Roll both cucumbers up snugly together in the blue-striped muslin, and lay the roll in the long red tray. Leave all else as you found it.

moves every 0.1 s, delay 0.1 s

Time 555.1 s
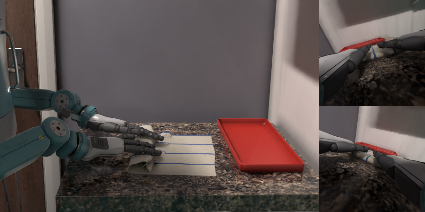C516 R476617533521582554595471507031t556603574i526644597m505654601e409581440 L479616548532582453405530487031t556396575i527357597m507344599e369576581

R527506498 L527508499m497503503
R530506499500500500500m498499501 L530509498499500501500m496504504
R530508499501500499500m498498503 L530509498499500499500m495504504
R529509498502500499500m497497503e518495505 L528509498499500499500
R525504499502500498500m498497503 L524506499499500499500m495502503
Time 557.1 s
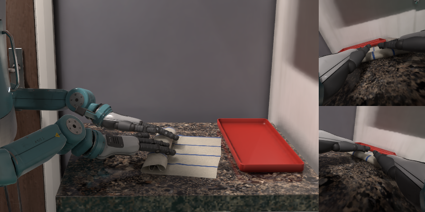C516 R484616532521582553595471507031t556603574i526644597m505654601e417579439 L488615546532582453405529487031t556396575i527357597m505345600e379579580

R478503503 L468504504m498503504
R480502503 L470503504m497505506
R493503502500500501500m499498503 L486505502m497505507
R507505501 L505507501m496506507
R520506500m498497504e517496502 L520508500
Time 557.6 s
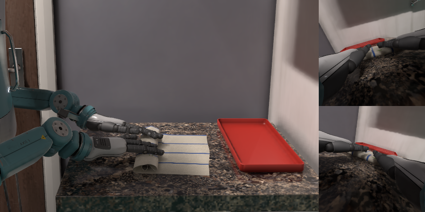C516 R477617533521582554595471507031t556603574i526644597m505655599e411581440 L478616548533582453406530487032t556396575i527357597m507342597e369575582

R526506500m498496505 L527509500m495508509
R530507500500500500500m497496505 L531510500499500502500m495507508
R530510500501500500500 L531511500499500500500m495507508
R528509500501500499500 L529510500498500500500m494507508
R524506500501500499500 L524507500498500500500
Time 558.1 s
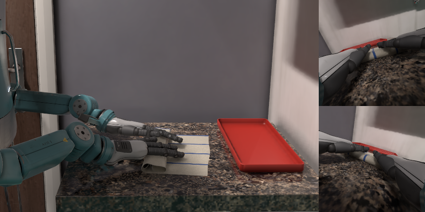C516 R490618533523581554594468507031t556603574i526644597m505654601e419579443 L492618548536581453407534487030t556396575i527357597m506346601e381579582

R517497500501500501500m498497503 L516499500499500503500
R507487500500500503500 L506489501499500505500m495504505e505502493
R495481500500500504500m499498502 L494483501499500505500m496503503
R485480501499500504500m501501498e502499490 L484481500499500504500m500499499
R479486500m502502498e496502491 L477486500m503496495
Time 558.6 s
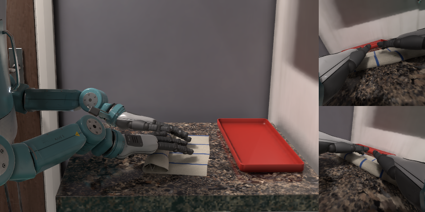C516 R494614533521581554595470507029t556603574i526644597m503651605e424577442 L496613548532582453405530488027t556396575i527357597m500352608e387580580

R478493500m502502497 L477493500m504495495
R485498500 L485497500
hold
Rm500501500 L500500500
Lm500500499
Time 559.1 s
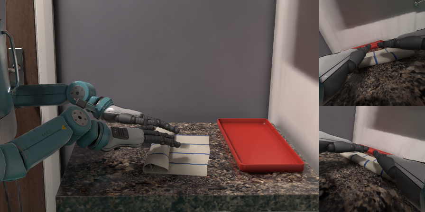C516 R487611533520582553596471507030t556603574i526644597m505653602e421578440 L488610548531582453405529487030t556396575i527357597m504346602e379579580

hold
R496506500 L499507500m500500499
R490518499 L498518499
R492522498 L501522498
R503515498 L508515498
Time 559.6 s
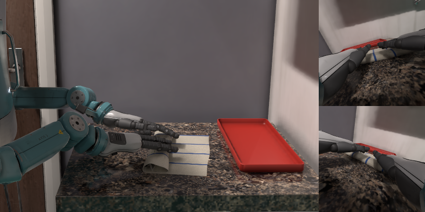C516 R484615533520582553596472508031t556603574i526644597m505654602e419579440 L488615548531582452405529487030t556396575i527357597m504347601e379579580

R515509498 L516509498500500501500m499501502
R525508497m497497503 L524507497
R529508496500500501500e520493503 L529507496500500501500m498504505
R530508496501500500500m496496504e519492504 L530508496499500500500m497504505
R530509496502500499500e516493506 L529509496499500499500m497505506
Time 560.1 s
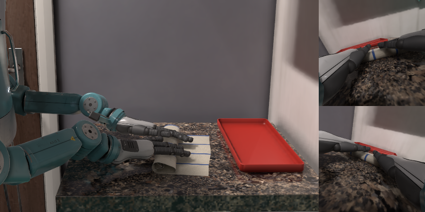C516 R494618532522582553595469508031t556603574i526644597m506655600e422578442 L499618546533582453406531487031t556396575i527357597m506345599e388580579

R528505497502500498500m497497504e513494508 L527508497499500498500
R522499498m498497504e512495504 L521502497499500500500m497504505
R513491498500501502500e513494497 L512492497499500503500m497504505
R500483500500501504500m499498502 L499485499499500505500
R486478502499500504500m501501499 L486479501499500504500
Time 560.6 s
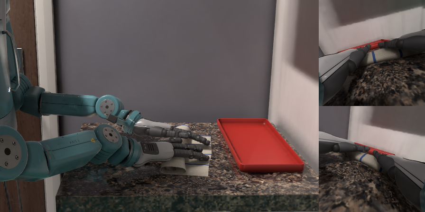C516 R505617530523581554595468507029t556603574i526644597m502651605e429575443 L509617545534581453406532487029t556396575i527357597m503349604e399580577

R475483503m502502497 L475482503500500503500m501498498
R470490503m502502497 L470490503500500502500m502497497
R475496502500500501500 L475496503
Rm500501499 L487499501
R497500501
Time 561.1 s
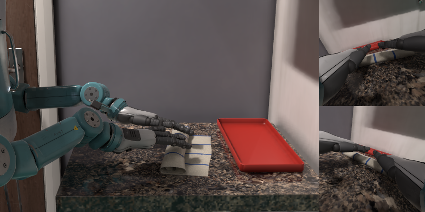C516 R493611532520582554596472507030t556603574i526644597m504653602e426576439 L497610546531582453405528487030t556396575i527357597m504346602e388580578

Lm500500499
hold
R500502500 L500502500
R503512499 L503512499
R506521498e500500503 L506521498
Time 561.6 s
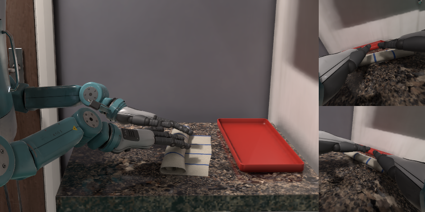C516 R493611532520582554596472507030t556603574i526644597m504653602e425576439 L497611546531582453405528487030t556396575i527357597m504347601e388580578

R509519498e504499503 L510519498m500500501
R513510498 L514510498
R520505497 L519507498m498503504
R525505496m499499502 L524508496m497505506
R528506497500500500500 L527509496499500501500m497505506
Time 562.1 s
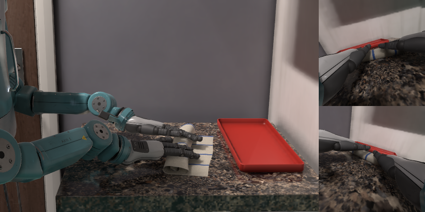C516 R499618530520582554595471508031t556603574i526644597m505654601e428575441 L504617545533582453406530487031t556396575i527357597m507343598e394580578

R528506498501500498500 L527510496499500500500m496505506
R526505497501500497500 L525510497499500500500m495506507
R523503497501500498500m499499502 L522508496499501501500
R517494498 L515500497m494507507
R507484500500501502500 L506491498499500505500m494507507e508498504
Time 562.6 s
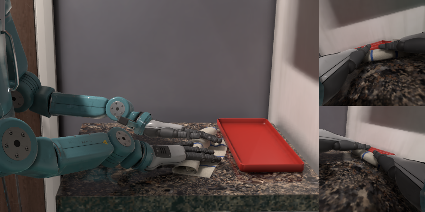C516 R512619529523581554594468507031t556603574i526644597m505654602e434572445 L517617544537581453407535487030t556396575i527357597m506345600e406580576

R493479501499500503500m500500499e508495486 L493484500499500506500m495505506e496500505
R481481502499500503500m500501498e502499485 L482481502499500505500m498502503
R474487503m500501499 L474486503m502497498
R473493504500500501500 L473493503m503496496
R482498502 L482498502
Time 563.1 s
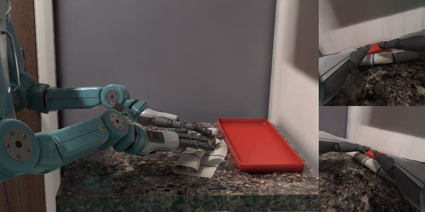C516 R505611530521582553595471507031t556603574i526644597m504654601e435571440 L510611544531582453405529487028t556396575i527357597m502349605e402580578

Rm500500499 Lm502498498
Rm500501498
Rm500500499
Rm500499501 Lm500499498
R501499500 L504500499
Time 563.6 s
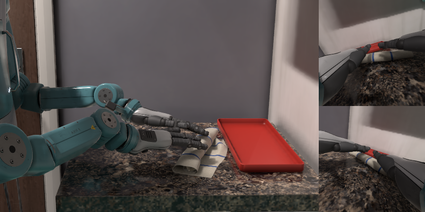C516 R502611530520582553596472507031t556603574i526644597m504654601e433573439 L507611545531582453405529487030t556396575i527357597m504346602e398580579

R505499499 L511499497
R508500497 L515499496m500499498
R508500497 L516500496m500498497
R505507498 L512506496
R502518499 L506518498m500497497
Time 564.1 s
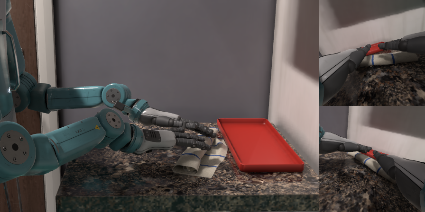C516 R505611529520582554596471507030t556603574i526644597m504653602e434572439 L513610543531582453405529487029t556396575i527357597m504349605e403580577

R496521501 L496521500
R489512502 L487512503m500497496
R484503503 L479506505m498499499
R482501504 L476504506m496501501
R482502504i500499501e491504498 L476503506
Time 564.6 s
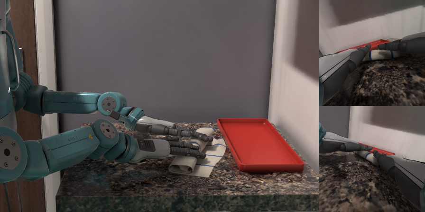C516 R501616530521582554595471507031t556603574i527644596m504654602e430574441 L508616544532582453405530488032t556396575i527357597m507342597e401580578

R482501504 L476503505m495503504
R482501503 L476502505m495504505
R482501503i499499500 L476502505m495505506
R488502503 L483503504
R499504501 L496505502m496506506
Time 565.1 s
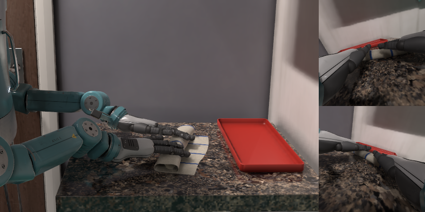C516 R492617532521582553595471507030t556603574i527643597m505654601e424577440 L497616546532582453405530488031t556396575i527357597m505344598e389580581

R511504499 L509507500m496507507
R521504497 L519508498m496507507
R525504497 L524508497m495505505
R527504497501500500500m500499501 L526509497499500502500
R527505497501500498500 L526509497499500501500m495505506
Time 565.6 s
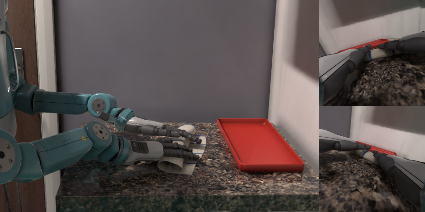C516 R499618531521582554595471507030t556603574i527643597m504654601e427576442 L505617545533582453406531488029t556396575i527357597m505348602e394580580

R527505498501500497500 L526510497498500500500m496506506
R526504498501500497500e513493508 L524510496498500500500m496505506
R525504497t499501500m499500501 L522510497m496505506
R519498497 L516504497m496505506
R511489498500500502500 L509495497498501505500m496505506
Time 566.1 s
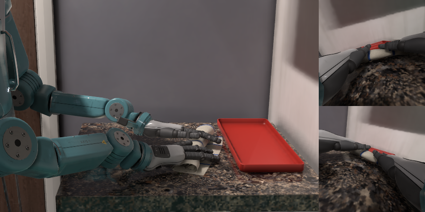C516 R512619529524580555594467507030t557603574i527643597m505654601e434572445 L517618544538580453408536487029t556396575i527357597m504347602e406579579

R501482500499500504500m499500500 L499488499498500507500
R490479502499500504500t501500500m500500499 L489483501499500507500m498502503
R480483503499500503500 L480484502m500499499
R475490503 L476489503500500502500m503496496
R479496503t499500500 L480495503m503496495
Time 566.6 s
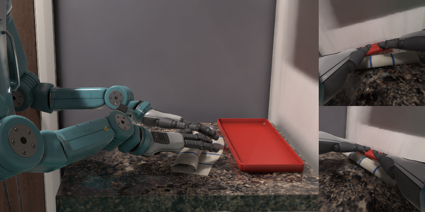C516 R508611530520582553596471507030t557603574i527643597m504653602e437570441 L513611544532582453405529487028t556396575i527357597m501350606e405579578

R490499501
R498500500 L498500500m501499498
hold
Rt499501500
Rt501500500
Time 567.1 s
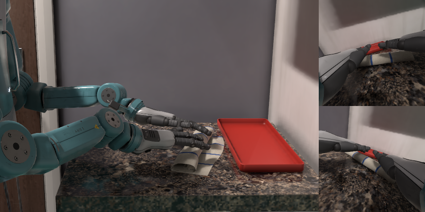C516 R504611530520582553596472507030t556604574i527643597m504653602e434572440 L509610545531582453405528487029t556396575i527357597m504347602e400580579

R501498500499500503500t501500500 L502499500500500504500
R501497501498500507500t499500500e514491499 L504497500501500508500
R501494502496500512500t501500500 L507494501501500512500
R500494502495500515500t499500500 L508494501502500515500
R499496502495500515500 L506496501502500516500
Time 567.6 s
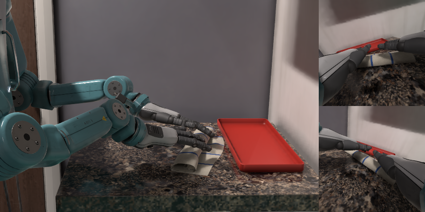C516 R504609530510586550598484508030t556604574i527643597m504653602e439569440 L510609545520586454402516487029t556396575i527357597m504347602e405579579

R498500501495500514500 L503499501502500514500
R496502501496500510500 L497502502501500510500
R492503502498500506500 L489504502501500506500
R485503503 L478503504
R479501505 L469501505500500501500
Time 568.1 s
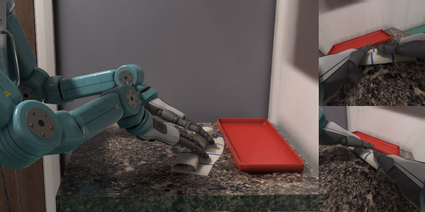C516 R501610531494589545600502508029t555604574i526643597m504653602e444565443 L508609546504590456401498487030t556396575i527357597m504347601e413577579

R476500505 L465501506m500500501
R475500505e492506498 L465501506
R476501505 L466501506m500501502
R478501505 L467501505
R482501504500499499500 L474501505500501499500
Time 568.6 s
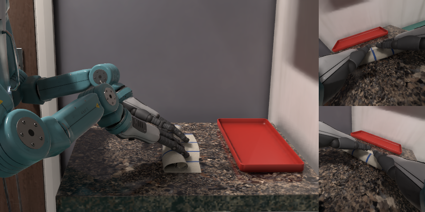C516 R489610534494589545600502508030t555604574i527643596m504653601e440568442 L491610549504590456401498487030t556396575i527357597m505345601e396579583

R488500503501499497500 L483501503499501497500m499502503
R494502501503500492500 L492502501499500492500
R498503500504500488500 L496503500498500488500m499502502
R498504500505500485500 L498504500498500485500m499500499
R498504501506500484500 L499504500498500484500m500499498
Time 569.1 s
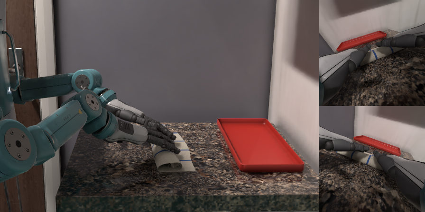C516 R485610535506587548599489509029t555604574i526643597m504653601e434572440 L485610550516588454401511488029t556396575i527357597m504348604e384578585

R498504501505500487500 L499504500498500486500m500499499
R499503500503500491500e491505497 L499503500499500490500
L499502500
R500501500
hold
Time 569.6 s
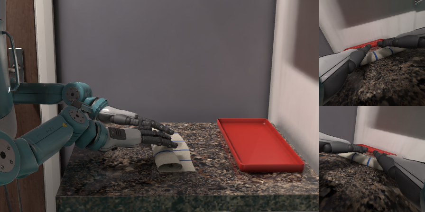C516 R485612535520582553596472507029t555604574i526643597m504653601e427576439 L485612550531583453405528487030t556396575i527357597m504347602e376576586

hold
R504510502 L502510502
R508519504 L504518504
R509517504 L506517504
R509508502 L507510502m499501501
R512505501m499498503 L511508501m497503503
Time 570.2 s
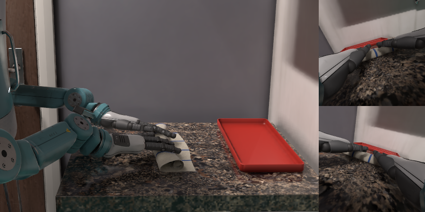C516 R487616537520582553596472508030t555604574i527643597m505655599e427576441 L486616551532582453405529487031t556396575i527357597m507344599e378576587

R517505501 L515507501m496504504
R519505502m499497504 L518507502499500502500m496504505
R520505501500500501500m498496505 L519507502m495504505
R521506501501500500500e511493508 L520508502499500502500m495505506
R521507502m497496504e511493509 L521509502499500501500m494506507
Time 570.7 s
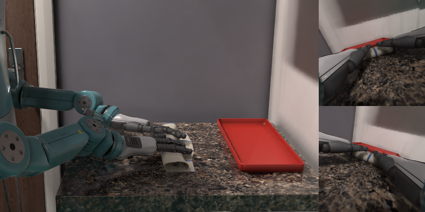C516 R495618537521582553595470508030t555604574i526643597m506655600e431574445 L494617552533582453406531487031t556396575i527357597m507344598e385577587

R521507502501500500500m497497504e509494510 L520510502499500501500m494506507
R520507501501501499500e507496511 L519510502498500501500m493506508
R519507501 L518510502498500502500m493507508
R517507501501500501500 L516508501498500503500m493508509
R513499500501500503500m496496504 L510501501498501505500m492509510
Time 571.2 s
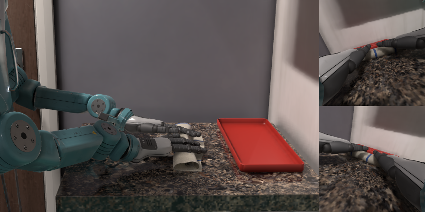C516 R505618539525580554594466507030t555604574i526643597m506655601e435571449 L504617553538580453408536487031t556396575i527357597m507343598e395577588

R506489499500500505500 L504492500498501507500m492508509
R494482498499500505500m497497503 L492485499499500508500
R481480498499500504500m501501498 L480483497m497504504
R471487497m502502497 L471487497499500504500m500501500
R470493497m502503497 L470493497m504496496
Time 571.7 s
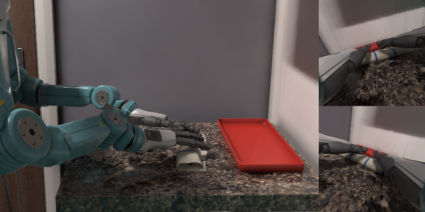C516 R506613538522582554595470507028t555604574i526643597m502650605e438570446 L505613553533582453406530487027t556396575i527357597m499352608e394578587

R481498498e493504491 L481498498m505494494
Re500500496 L493499499m505495495
L500500500500500500500
Lm501499499
hold
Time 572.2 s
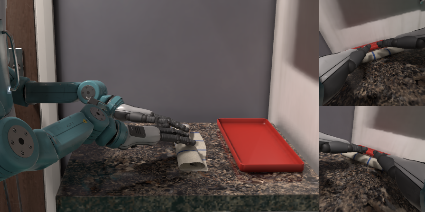C516 R496611537521582553595471507030t555604574i526643597m504654602e435572442 L495610552531582452405528487030t556396575i527357597m504347602e386577588

R502500501500500502500 L504500501500500502500
R507501503498500505500 L511501504501500505500
R509505504498500506500 L513505505501500505500
R506513502 L508513503
R503515501 L504516501500500501500
